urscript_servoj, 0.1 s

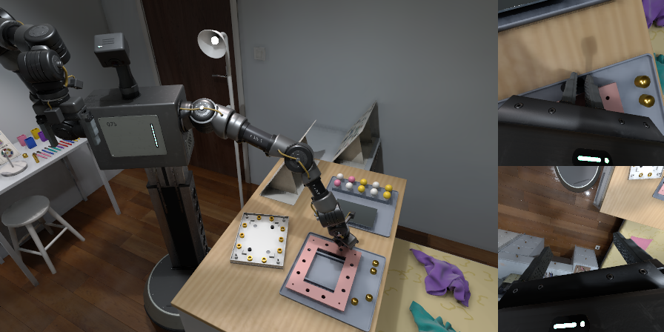R joints 163 4 -121 98 -52 69 -172, 383 -50 672, 0 0 -100, 0 100 0, 110. L joints 55 66 -121 50 -43 -2 31, 243 813 25, -26 40 -88, 84 54 0, 15. Torso joints 845. Base. Camera 1132 461 1100, -81 -4 -59, 0 100 -6
servoj([2.8530, 0.0737, -2.1069, 1.7120, -0.9099, 1.2074, -3.0071]) # right
rq_move(0) # right
servoj([0.9562, 1.1601, -2.1079, 0.8759, -0.7563, -0.0282, 0.5472]) # left
rq_move(220) # left
set_torso([0.845])
set_base([0.000, 0.000, 0.0000])

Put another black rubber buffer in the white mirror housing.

servoj([2.8538, 0.0757, -2.1053, 1.7148, -0.9100, 1.2064, -3.0055]) # right
servoj([1.0145, 1.2117, -2.1023, 0.9523, -0.7981, -0.0733, 0.5321]) # left
rq_move(230) # left
